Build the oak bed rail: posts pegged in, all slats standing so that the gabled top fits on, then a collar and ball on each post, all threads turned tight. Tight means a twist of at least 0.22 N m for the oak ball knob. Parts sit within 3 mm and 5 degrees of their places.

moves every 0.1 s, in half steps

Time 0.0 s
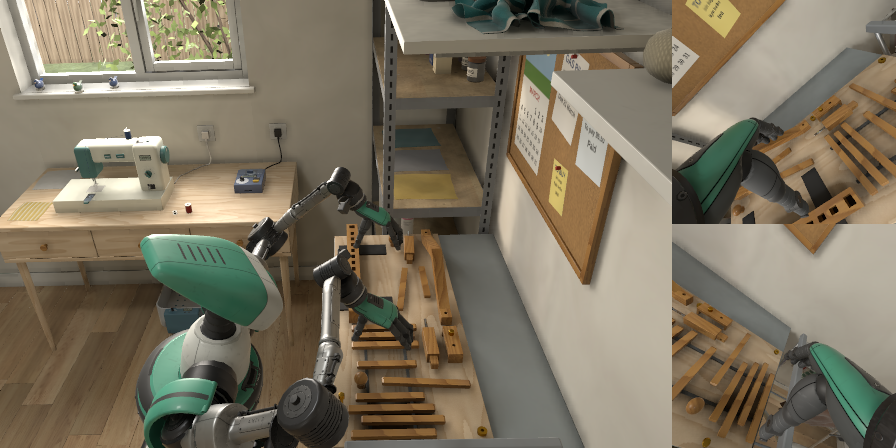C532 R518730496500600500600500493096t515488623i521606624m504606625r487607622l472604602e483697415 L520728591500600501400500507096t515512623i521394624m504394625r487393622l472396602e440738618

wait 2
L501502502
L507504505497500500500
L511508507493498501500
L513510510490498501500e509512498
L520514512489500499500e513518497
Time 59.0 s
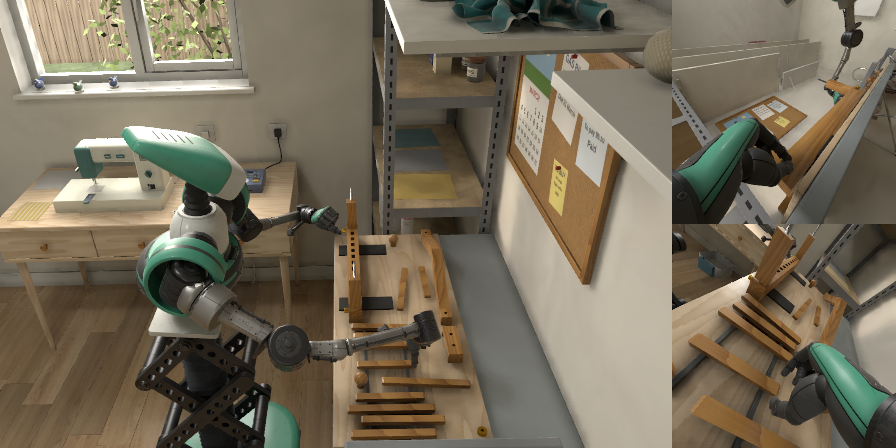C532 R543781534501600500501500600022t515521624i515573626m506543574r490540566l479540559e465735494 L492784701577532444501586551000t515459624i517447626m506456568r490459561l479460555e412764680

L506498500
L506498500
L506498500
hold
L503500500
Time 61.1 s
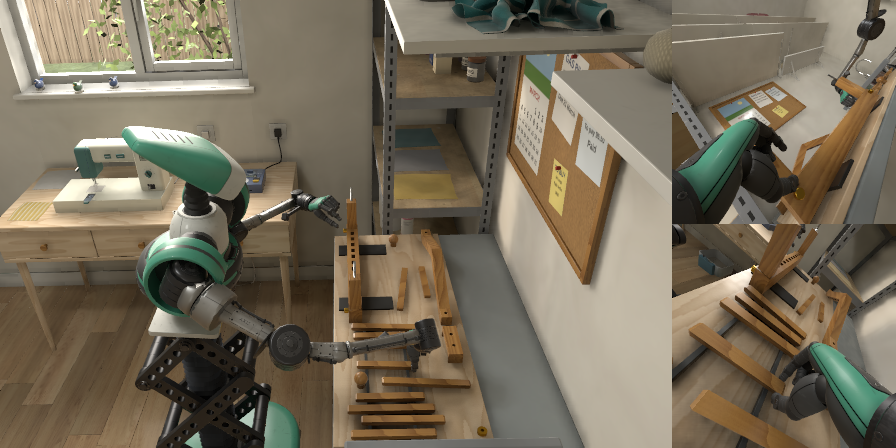C532 R543787534501600500501500600009t515528624i515562625m506544574r490540566l479540559e465736496 L491770695571547448480585549025t515481624i515425626m507457574r490459565l478460558e397767676

Rt500502499i500498499 L519440415494490536500t500499500r500501501e439498487
Rt500504499i500496499m500500497r500500498l500500498 L522450405493490535500i500501499e448494492
R497494500r500500497 L522456400495490534500i500501500e456488501
R494484500t501506499i501495499m500500497l500500497 L522460397496490535500l501500500
R489468499m500500497r500500497 L524462398497490537500i500501500
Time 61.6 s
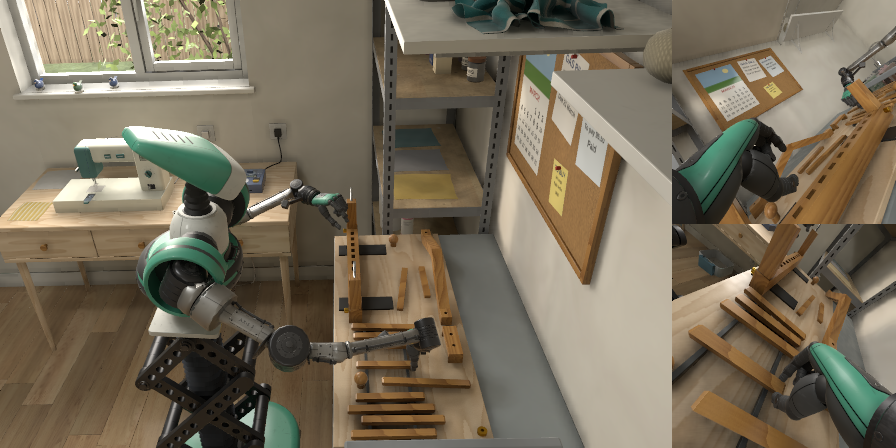C532 R543786534501600500500500600008t515529624i515561625m506544572r490540563l478540557e464736495 L496758670556568452448574543023t515480624i515426625m507457575r490460566l478461559e383764676

R482456500m500500497l501501498 L526464401494490536500
R472442501t500505499m500500497r500501498l501501498 L537478414494488536500
R463432500500500497500 L549496432497490537500e544436573
R457426499501500492500 L566516454497490537500e572428575
R452430499500500487500 L580534474497490537500e593430565
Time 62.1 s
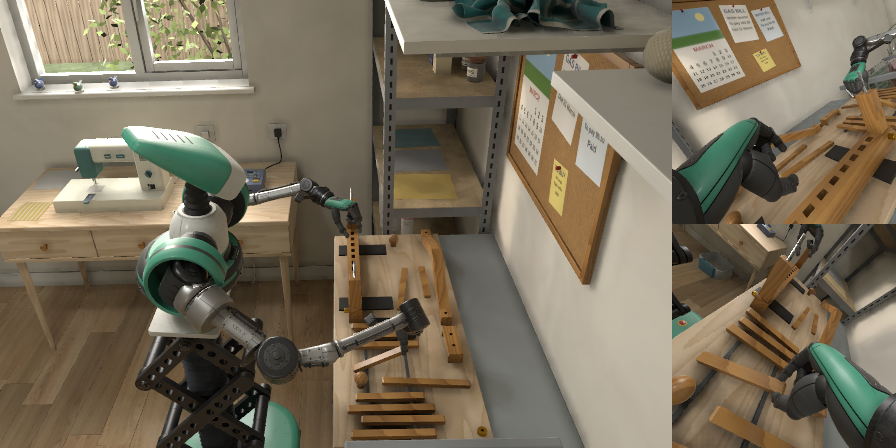C532 R535770534505600500501500600008t515529624i516561625m506544568r490541561l479541555e459735484 L506755649534582453422552535023t515480624i515427625m507457575r490460566l479461559e392749693

R450440500501500483500 L586548490496490535500
R452450502500500479500 L586552503497488534500e602468518
R450456500501500473500 L592556509499488533500e605512481
R446460499501500467500 L596560508499488535500e614536458
R445460500501500465500e432482439 L596562502499488535500
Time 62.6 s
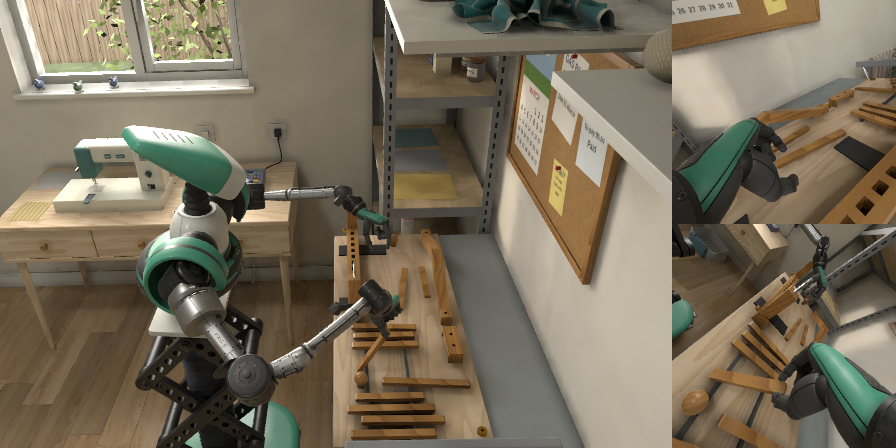C532 R522756534528596499501501600008t515529624i516561625m506544568r490541561l479541555e444734469 L529769649511587452406525525023t515480624i515427625m507457575r490460566l479461559e420746694

R446462501501500465500 L593562502499488535500
R453458506501500465500 L581556502499490530500
R459456511500498466500 L562550502501494523500
R476452521501498470500 L541538502503496516500
R495450531500500476500 L523526502502496509500
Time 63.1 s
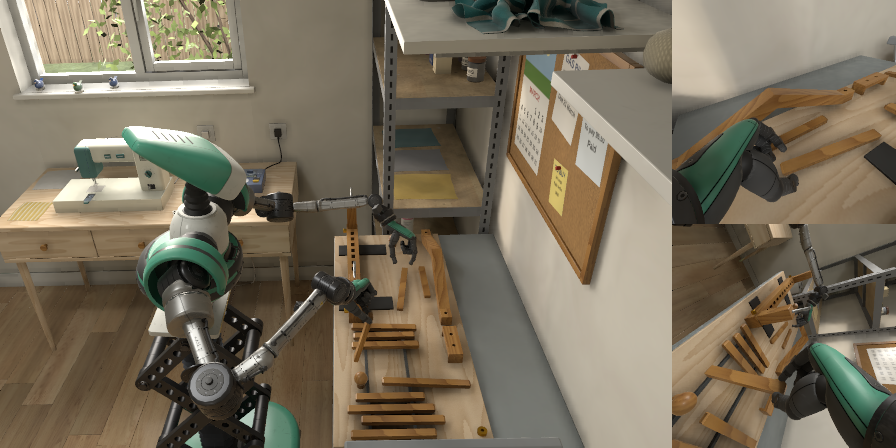C532 R512744537557582499500501600008t515529624i516561625m506544568r490541561l479541555e430728458 L547783648492587450402501518023t515480624i515427625m507457575r490460566l479461559e443748679

R516452544500500482500 L510514502
R532454559500500484500
R540462574501500489500
R540470584501500492500
R531478592501498492500 L498500501
